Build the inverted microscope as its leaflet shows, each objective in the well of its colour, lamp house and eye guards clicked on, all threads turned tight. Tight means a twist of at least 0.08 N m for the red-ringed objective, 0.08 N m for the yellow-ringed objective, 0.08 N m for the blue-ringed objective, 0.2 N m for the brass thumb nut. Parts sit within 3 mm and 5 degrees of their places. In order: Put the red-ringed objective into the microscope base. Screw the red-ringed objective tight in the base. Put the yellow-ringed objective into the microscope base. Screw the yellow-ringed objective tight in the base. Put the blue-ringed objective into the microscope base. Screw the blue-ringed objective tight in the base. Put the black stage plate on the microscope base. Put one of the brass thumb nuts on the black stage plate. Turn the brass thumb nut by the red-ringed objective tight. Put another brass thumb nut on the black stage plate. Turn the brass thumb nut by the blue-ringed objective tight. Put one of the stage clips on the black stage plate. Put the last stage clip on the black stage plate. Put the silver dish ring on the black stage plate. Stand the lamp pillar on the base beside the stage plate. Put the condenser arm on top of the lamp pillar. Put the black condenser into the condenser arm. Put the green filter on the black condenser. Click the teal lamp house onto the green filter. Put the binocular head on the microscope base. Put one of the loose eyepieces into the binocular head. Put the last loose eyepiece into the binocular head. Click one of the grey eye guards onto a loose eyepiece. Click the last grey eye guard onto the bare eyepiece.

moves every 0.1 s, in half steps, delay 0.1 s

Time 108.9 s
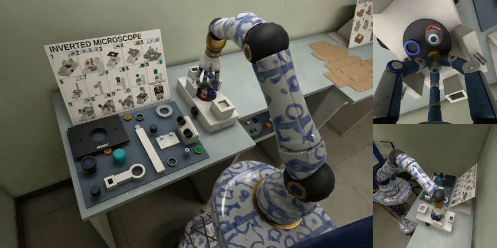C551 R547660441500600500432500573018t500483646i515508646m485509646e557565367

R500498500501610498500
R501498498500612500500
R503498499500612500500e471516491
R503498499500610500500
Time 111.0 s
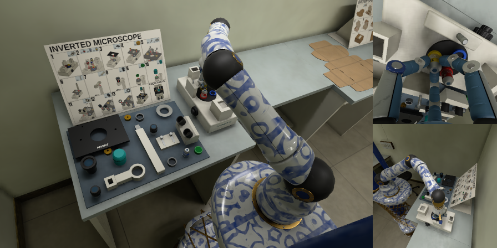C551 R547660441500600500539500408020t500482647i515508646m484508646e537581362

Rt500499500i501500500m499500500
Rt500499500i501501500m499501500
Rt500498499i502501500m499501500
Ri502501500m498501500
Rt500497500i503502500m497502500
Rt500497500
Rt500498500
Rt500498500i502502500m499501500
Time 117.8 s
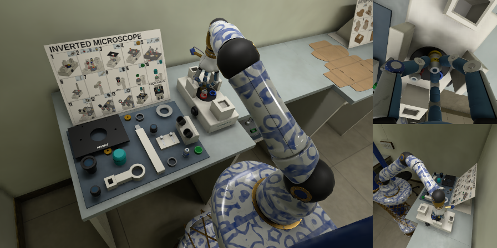C551 R547660441500600500598500517018t500483645i515509645m485508645e543574363

R501498498500612500500e478522496
R501498498500612500500
R500498500500610500500
R500498500500610500500
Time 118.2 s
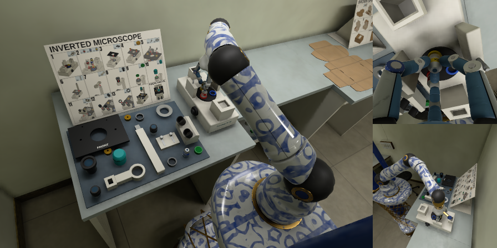C551 R547660441500600500578500437018t500483645i515508645m485508645e538579362

R500498500500604500500e482524496
R500496500500564500500
hold
hold
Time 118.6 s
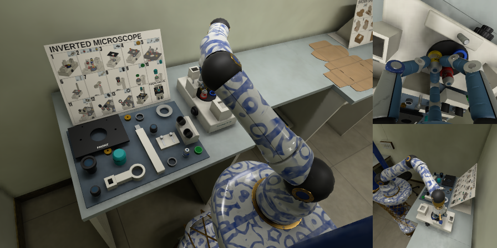C551 R547660441500600501538501408018t500483645i515509645m485509645e536582362

hold
R500498500500500500500
Rt500508496i489493494m511492494
Rt500503499i496498498m504497498
Rt500499500i501500500m499500500
Rt500499500i501501500m499501500
Rt500498500i501501500m499501500
R501498498t500498500i502501500m498501500
hold
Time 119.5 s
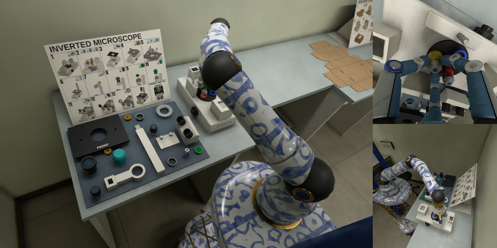C551 R547660442500600501538501408023t500481645i517510645m483510646e536582362

hold
R500500500500492500500t500498500i501501500m498501500
R500498500500454500500t500497501i502501501
R500494500501412498500t500497501i502501501m498501501
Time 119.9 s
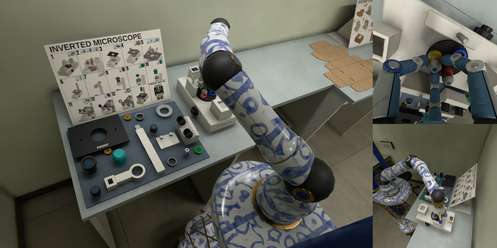C551 R547660441500600500545500411027t500479646i519511645m481511646e537580362

R500494500501392498500i502501501m498501501
R500496500500390500500e516480503
R502498501500390500500t500499500
R500498500500388500500
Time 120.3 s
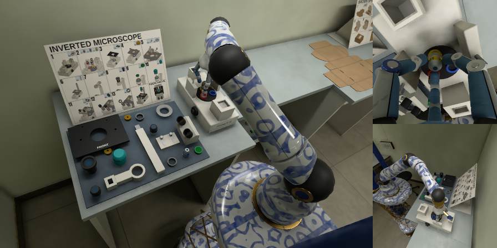C551 R547659441500600501596500471031t500477646i520512646m479512646e541576362

R500498500500388500500t500499500
R500498500500390500500e518482504
R502500501500390500500
R500500500500390500500
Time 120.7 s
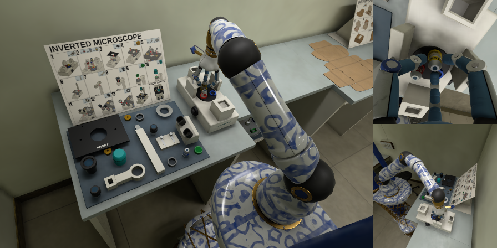C551 R547659441500600501584499554032t500476646i520512646m479512647e546571364

R501498498500390500500
R501498498500390500500
R500500500500390500500e521488508
R499500502501390498500
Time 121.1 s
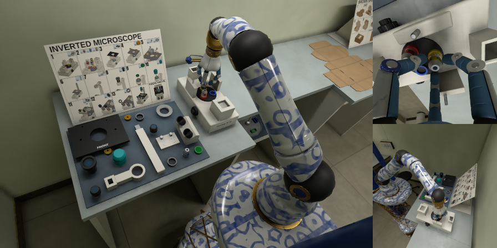C551 R547659441500600501515499599032t500476646i520512646m479512647e551567365

R500498500501390498500
R503498499498390499500
R502500501498388499500
R497500501500388500500e523492507
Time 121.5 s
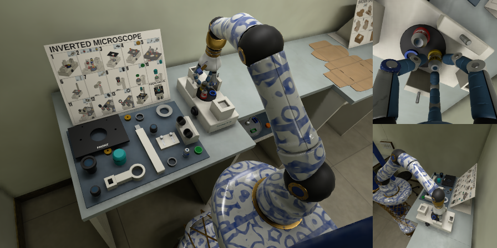C551 R547659441501600500436500577032t500476646i520512646m479512647e557564367

R498498499500390500500
R501498498500390500500
R502498501500390500500
R500500500500390500500
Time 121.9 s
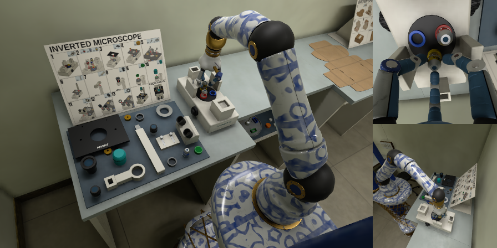C551 R547659441500600501400500502032t500476646i520512646m479512647e563562369

R500502500500390500500e521496508
R501502498500390500500
R500504500500390500500
R502504501500398500500
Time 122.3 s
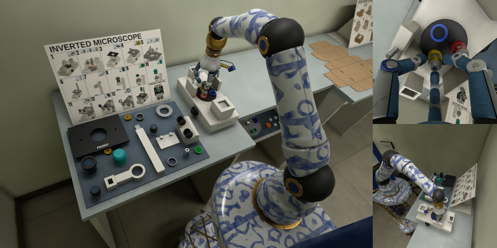C551 R547659441500600501433500426032t500476646i520512646m479512647e568562371

R500502500500438500500
R500500500500478500500
hold
hold
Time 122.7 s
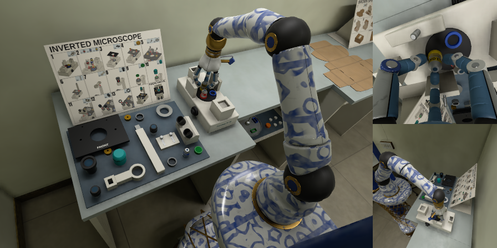C551 R547660442500600500467500406032t500476646i520512646m479512647e570562372

hold
hold
Rt500505500i496497500m505497500
Rt500511500i491495500m510495500
Rt500502499i497498499m504498499
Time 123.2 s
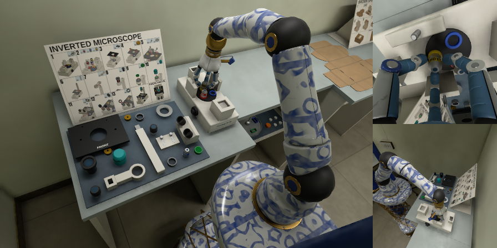C551 R547660442500600500466500406024t500480647i518510647m482510647e570562372

Rt500507497i490494495m510494495
Rt500511494i484491491m515491491
Rt500514493i481490489m518489489
R501498498500526500500t500513494m518490490
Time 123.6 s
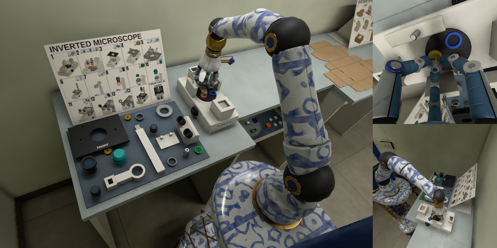C551 R547660441500600500466500406018t500483645i515508646m485508646e570562372

R501500498500570500500
R501500498500598500500e470502488
R501498498500608500500i483491490
R499500497500610500500
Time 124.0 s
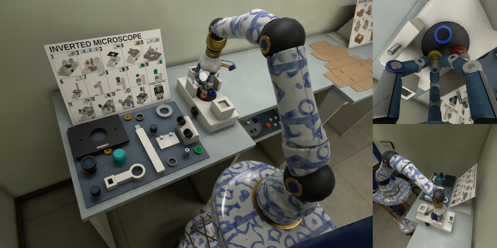C551 R547660441500600501415500447018t500483645i515508645m485508646e565562370

R501500498500608500500
R501500498498608499500
R500500500498608499500
R500500500500608500500
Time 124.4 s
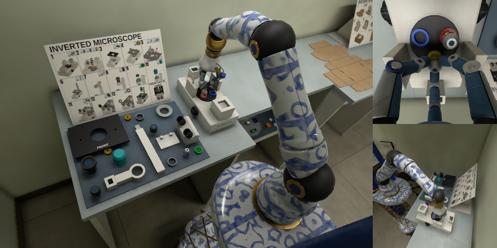C551 R547660441500600500404500527018t500483645i515508645m485508646e560564368

R501500498500610500500e469510487
R501500498500610500500
R500500500500608500500
R500500500500608500500
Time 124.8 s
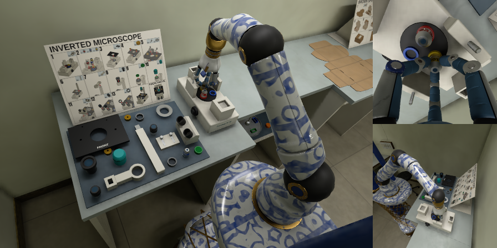C551 R547660441500600500456500590018t500483645i515508645m485509646e554566366

R500500500500608500500
R501500498500610500500
R501500498500610500500e471518491
R500500500500608500500
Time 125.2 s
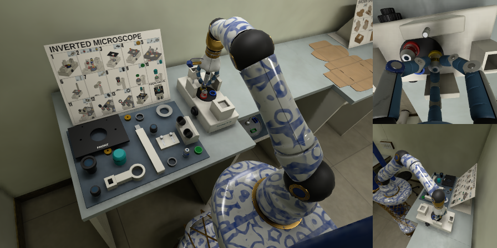C551 R547660441500600500538500592018t500483645i515508646m485509646e548569365

R500500500500608500500
R500500500500608500500
R501500498500608500500e473520491
R501500498500610500500t500511495i481492490m517491490
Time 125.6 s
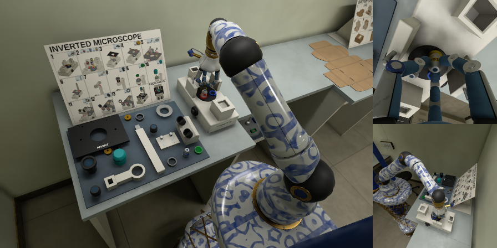C551 R547660441500600500594500534018t500483645i516508646m486509646e543573363

R500500500501610498500
R500500500501584498500
R501500498500538500500
hold
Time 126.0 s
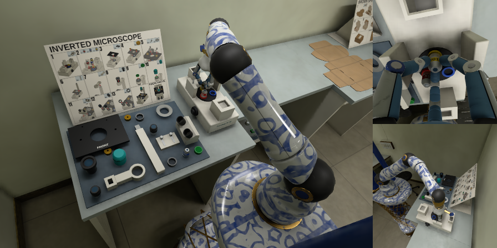C551 R547660441501600500597500476018t500483645i516508646m486509646e540576362

R501500498500500500500
R500500500500500500500
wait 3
R501500498
hold
hold
R501502498500510500500t500518490i473489483m524487484
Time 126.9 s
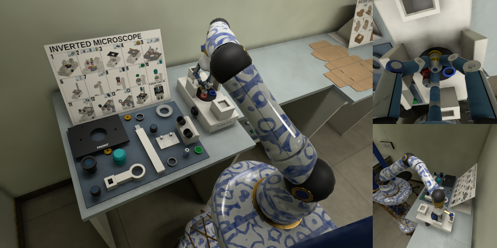C551 R547660441500600500597500475018t500483645i516508646m486509646e540576362

R503502499500520500500t500519489i472488481m525486482
R503502499500522500500i471488481
R503500499500522500500t500519489m525485482
R501500498500522500500
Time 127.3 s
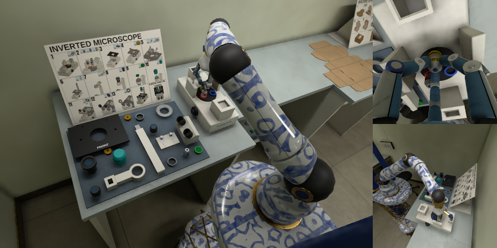C551 R547660441500600501593500462017t500484645i515508645m486509645e540577362

R501500498500522500500
R501500498500524500500
R503500499498524499500e493512501
R503500499498524499500
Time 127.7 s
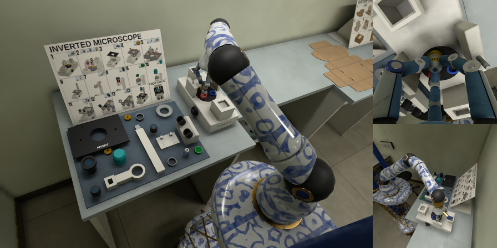C551 R547660441500600501585500447017t500484645i516507645m486509645e538578362

R503500499500524500500
R503500499500522500500
R503500499500522500500
R503500499500524500500i470490481
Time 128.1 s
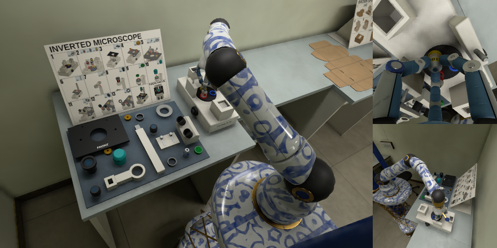C551 R547660441500600500575500433017t500484645i516507645m487509645e538579362

R503500499500522500500
R503500499500514500500
hold
Ri470491482m524483483
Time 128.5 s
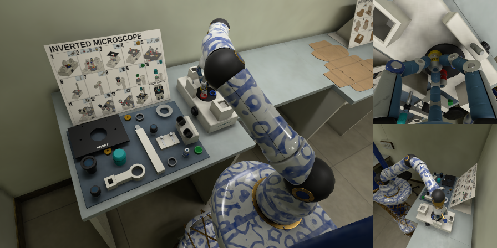C551 R547660441500600501566500425017t500484645i516507645m487510645e537580362

hold
R503500499500504500500
R503500499500514500500i469492481m523483482
R503500499500520500500
R503500499498516499500
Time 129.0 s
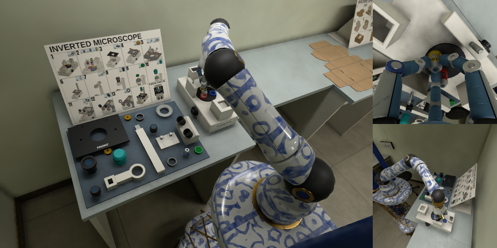C551 R547660441500600501561501421017t500484645i516506645m487510645e537580362

hold
Rt501519490i467494481m521481483
hold
Rt501515493i475492486m517486488
Rt500505498i491498497m506495497
Rt500499500i501500500m499500500
Ri501501500m499501500
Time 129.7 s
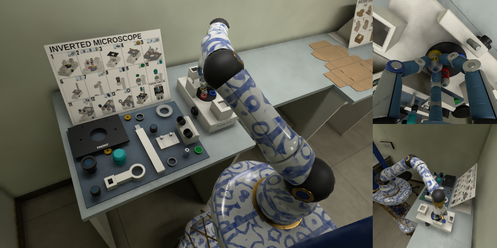C551 R547660441500600500557500418020t500482645i518506646m487511645e537580362

Rt500499500i501502500m498501500
R503500499t500499500i501502500
Rt500498499i502502500m498502500
Rt500498499
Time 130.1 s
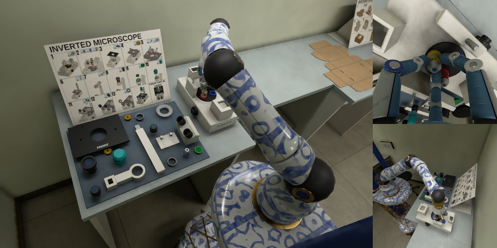C551 R547660441500600500557500418024t500479646i520507646m485512645e537580362

Rm498501500
hold
Ri501501500m498500500
Rt500499501i501503500m497500500
R500498500t500498502i501503501m496500501
Rt500497502i500503501m496500501
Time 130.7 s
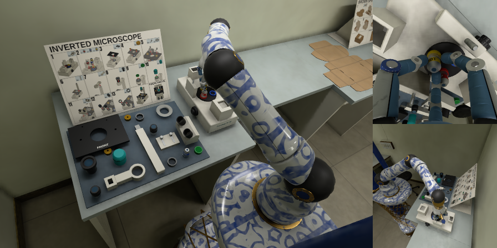C551 R547660441500600500557500418029t500478645i521510646m482513646e537580362

R500494500t500498501
R500474500
R501452494500496500500i500501500
R499444462500476500500e498458459
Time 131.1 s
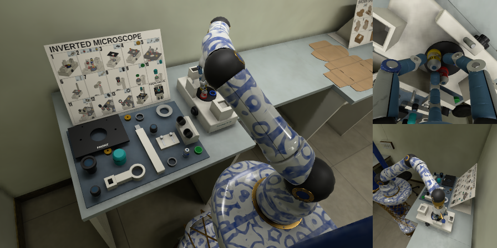C551 R547656441500600500557500418033t500475647i521512647m479513646e538577361

R498446426500454500500e493438428
R499464397500438500500e498428408
R500486385500430500500e508428401
R498496384498424499500
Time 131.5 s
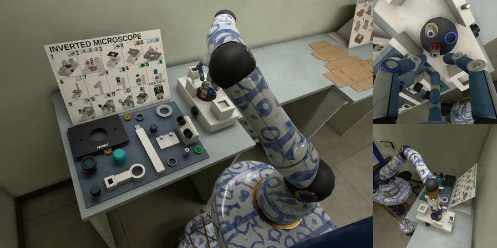C551 R547647424499600501583501444033t500475647i522512647m479513646e538562341

R498498388498422499500
R496500394499422497500
R490500395499424497500
R481500397496424498500
